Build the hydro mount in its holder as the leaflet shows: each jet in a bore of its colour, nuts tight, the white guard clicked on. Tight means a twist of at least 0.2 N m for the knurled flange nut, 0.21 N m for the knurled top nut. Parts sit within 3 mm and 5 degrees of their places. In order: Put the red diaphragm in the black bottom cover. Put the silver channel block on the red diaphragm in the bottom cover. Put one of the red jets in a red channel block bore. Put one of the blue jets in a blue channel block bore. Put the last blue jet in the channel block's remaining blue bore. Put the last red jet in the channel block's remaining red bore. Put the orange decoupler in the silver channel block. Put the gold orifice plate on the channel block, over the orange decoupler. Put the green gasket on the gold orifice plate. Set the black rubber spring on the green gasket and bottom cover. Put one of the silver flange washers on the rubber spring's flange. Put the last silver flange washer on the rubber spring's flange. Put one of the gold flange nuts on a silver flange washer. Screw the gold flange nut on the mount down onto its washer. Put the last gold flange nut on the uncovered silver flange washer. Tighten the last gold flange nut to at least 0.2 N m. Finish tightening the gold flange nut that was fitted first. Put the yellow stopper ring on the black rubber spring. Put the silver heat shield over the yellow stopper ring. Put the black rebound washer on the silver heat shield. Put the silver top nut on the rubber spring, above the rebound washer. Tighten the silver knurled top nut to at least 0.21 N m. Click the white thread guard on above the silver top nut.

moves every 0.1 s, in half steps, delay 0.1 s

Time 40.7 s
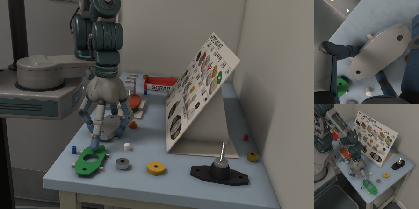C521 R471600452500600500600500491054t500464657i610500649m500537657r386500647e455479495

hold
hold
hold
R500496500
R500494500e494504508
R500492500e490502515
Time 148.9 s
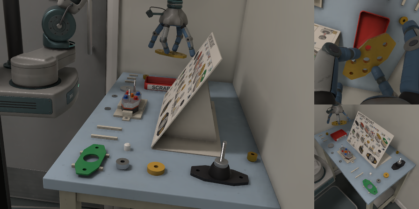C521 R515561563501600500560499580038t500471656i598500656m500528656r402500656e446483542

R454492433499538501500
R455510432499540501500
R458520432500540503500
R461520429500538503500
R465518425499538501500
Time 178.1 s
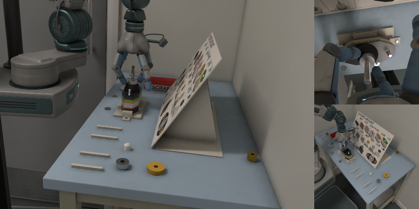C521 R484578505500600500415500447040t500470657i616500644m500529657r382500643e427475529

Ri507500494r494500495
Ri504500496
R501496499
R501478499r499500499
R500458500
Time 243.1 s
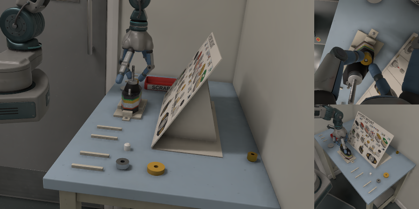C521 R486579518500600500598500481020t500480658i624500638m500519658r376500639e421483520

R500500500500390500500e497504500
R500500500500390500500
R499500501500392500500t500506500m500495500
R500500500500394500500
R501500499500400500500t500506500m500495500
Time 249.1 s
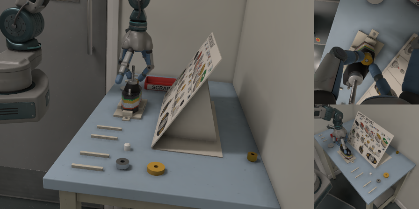C521 R486579518500600500596500472020t500481657i624500638m500520657r376500639e421483519

R500500500500392500500
R499500501500392500500
R501500501500392500500t500505500m500495500e497508500
R500500500500392500500
R499500499499400499500t500505500m500495500
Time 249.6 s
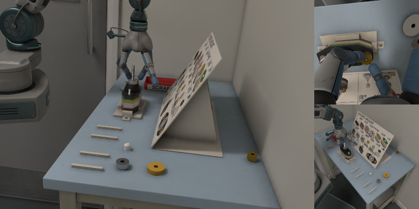C521 R486579518500600500576500565016t500483657i624500638m500518657r376500638e421484519

R501502499499436499500t500505500m500495500
R501506501500482500500t500505500m500495500
R501508501500540500500t500505500m500494500
R501508501500586500500t500507499m500493499
R501510501500606500500t500507499m500493499
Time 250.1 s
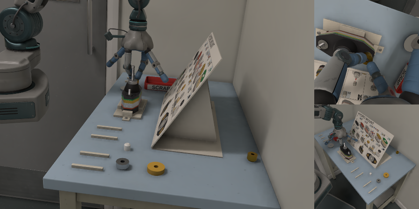C521 R486579518500600500563500578006t500488658i624500638m500513658r376500638e421484520

R501510501500610500500t500504498m500495497
R501512501501612501500t500508495i498500502m500489493r502500502
R501512501501612501500t500511493i494500506m500483490r506500505
R501510501500610500500t500512493i493500506m500483490r507500506e501508499
R501510501500610500500i492500506r507500506
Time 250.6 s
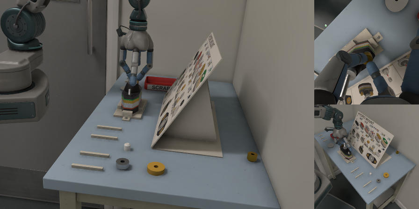C521 R486579518499600500598501481005t500488658i619500642m500512658r381500642e421483520

R501510501501610499500i493500506r507500505
R501508501500612500500i493500505r507500505
R501508501500612500500i493500505r507500505
R501508501500604500500i494500504r506500504
R503506500500566500500t500507495i501500500m500489493r499500500
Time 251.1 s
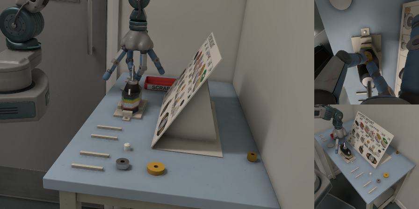C521 R486579518500600500547500412005t500488658i610500649m500512658r390500649e421483520

R503504500500520500500t500499498i510500493m500499497r491500493
R501504501501462499500t500493499i511500492m500506499r486500489
R501502501501418499500t500492500m500508500r488500490e496508499
R500500500500396500500i506500495m500508501r494500495
R499500499500390500500t500498501i506500495r497500497
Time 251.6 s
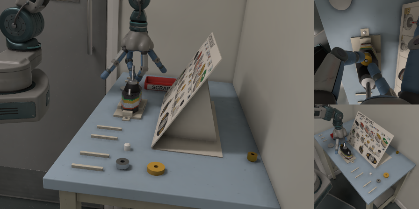C521 R486579518500600500571500429019t500480657i620500642m500519657r378500640e421484519

R500500500500390500500m500501500
R500500500500392500500m500499500
R500500500500392500500r499500499
R500500500500392500500
R501500499500392500500
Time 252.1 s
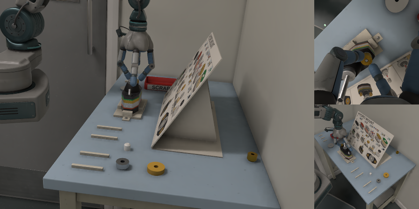C521 R486579518500600500599500512020t500481658i624500638m500520657r376500639e421483519

R500500500500392500500
R500500500500392500500e497504500
R500500500499400499500
R500500500499436499500
R500500500499476501500
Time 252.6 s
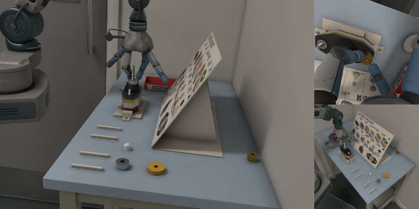C521 R486579518500600500550500587020t500481658i624500638m500519657r376500638e421484519

hold
hold
R500504500t500506499m500496500
R500506500500508500500
R500506500500544500500t500505500m500496500
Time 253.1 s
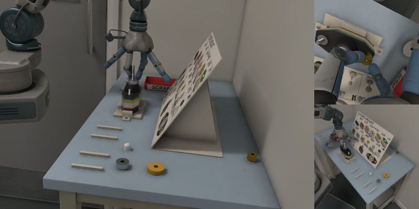C521 R486580518500600500548501588015t500484658i624500638m500518657r376500638e421484520

R500502500500584500500t500502499m500497499
R501504501500606500500t500504497i498500502m500492496r502500502
R501504501500610500500i496500503r504500503
R500502500500610500500t500506498i495500504m500492497r505500504e496502499
R500504500500610500500i495500504r505500504
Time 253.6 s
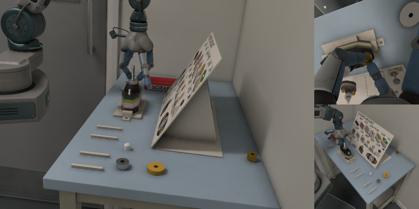C521 R486579518500600500598500519007t500486656i620500641m500512655r380500641e421483520

R499504501500610500500t500505498i493500505m500494497r507500505
R501506501500610500500t500505497i493500505m500493496r507500505
R501506501500608500500t500506497i493500505m500491495r507500505
R501504501500608500500t500507497i493500505m500490495r507500505
R501504501501610499500t500508496i493500504m500489494r507500504e497506497
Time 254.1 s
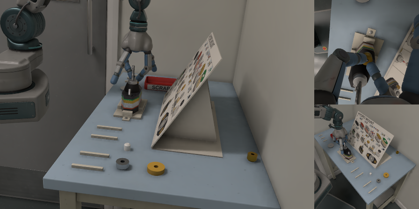C521 R486579518499600500570500429007t500487656i611500648m500513656r389500648e422483520

R501504501501602499500i494500504r506500504
R501502501500566500500t500504497i501500499m500493496r499500499
R501500501500518500500t500498500i510500494m500501500r490500494
R501500501500460500500t500494501i513500491m500506501r487500490
R501498501501416499500t500493502i512500491m500507502r488500491
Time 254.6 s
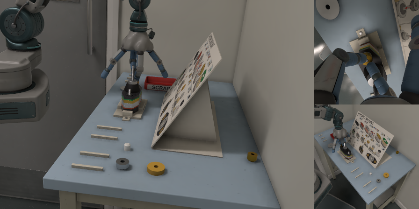C521 R486579518499600500540500408010t500485656i615500646m500514656r385500646e421484520

R500500500500396500500i509500492r491500492
R499500499500392500500
R500500500500392500500t500500501i503500497r497500497
R500500500500392500500t500501500
R500500500500392500500e497506500
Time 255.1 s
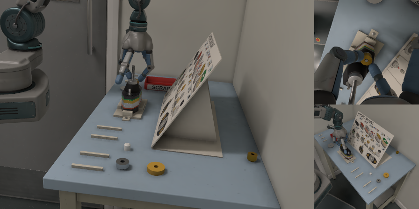C521 R486579518500600500598500481020t500480658i624500638m500519657r376500638e421483520

R500500500500392500500
R500500500500392500500
R501500499500392500500t500505500m500496500
R500500500500392500500
R500500500500398500500t500505500m500495500
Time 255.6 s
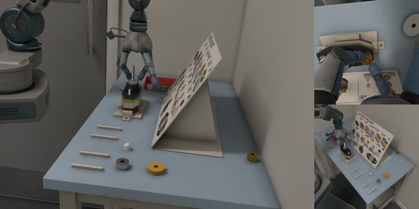C521 R486579518500600500576500565016t500483658i624500638m500518657r376500638e421483519

R500504500500436500500t500499499m500495500
R501508501500484500500m500495500
R500506500500540500500m500495500e499508499
R499506499499584501500m500495500
R497506497499608501500t500499501m500495500
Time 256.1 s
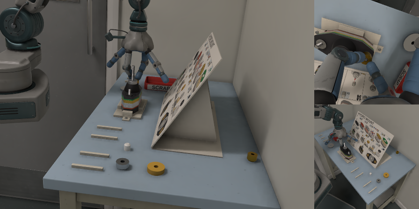C521 R486579518500600500562500578010t500483657i624500638m500512658r376500638e421484519

R500508497499612501500m500494500
R499508496499612501500t500501500m500497499
R497508494500612503500t500506498i498500502m500492496r502500502
R496508496501612501500t500510495i494500505m500487492r506500505
R494508494500612503500t500510495i493500506m500484491r507500506
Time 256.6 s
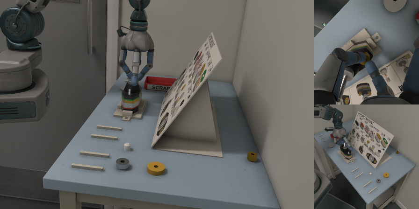C521 R487579519501600500600499491005t500485657i623500639m500509657r377500639e421483520

R493508496500612503500i493500505r507500505e501506499
R494508497500612503500i493500505r507500505e499508499
R493508499500612503500i493500505r507500505
R493508499500604503500i494500504r506500504
R492506500501568501500t500506497i500500501m500491494r500500501
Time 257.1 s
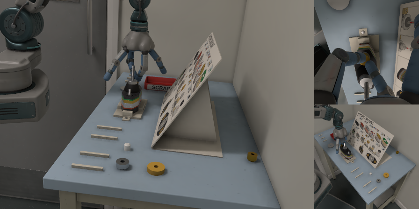C521 R487579518501600500540499408005t500485657i612500647m500509657r388500647e421484520

R490502501501522501500t500500499i508500494m500502498r492500495
R490502501500464503500t500496501i512500491m500509500r488500491
R493502501500418503500t500495501m500510500
R499502501500396503500i506500495m500510501r494500495
R501502499501392501500m500505500
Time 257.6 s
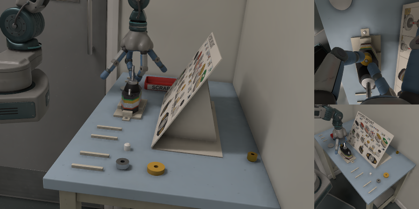C521 R486579518500600500571500430019t500481657i623500640m500519657r377500639e421483520

R501500499500392500500m500501500
R499498499500392500500e497504500
R500500500500392500500
R500500500500392500500
R500500500500392500500
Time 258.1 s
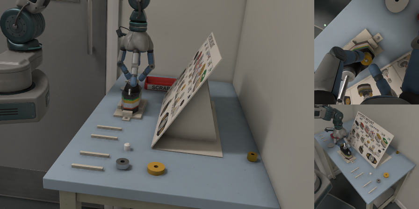C521 R486579518500600500599500511021t500480657i624500638m500520657r376500639e421484519

R500500500500392500500
R500500500499392499500e497506500
R500500500499400499500
R497500500500436500500
hold
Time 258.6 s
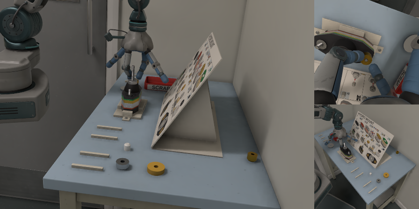C521 R486579518500600500547500588021t500480657i624500638m500520657r376500639e421484519

hold
hold
R500480500
R501460499
R500434497
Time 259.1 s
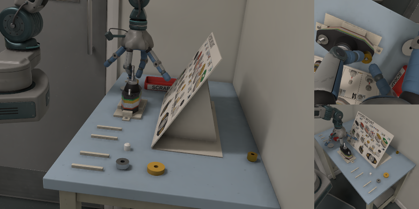C521 R486577518500600500546500589021t500480657i624500638m500520657r376500639e420483519

R497420494
R490426479499498501500
R483446457499496501500
R472470432500496500500
R464488412500494500500
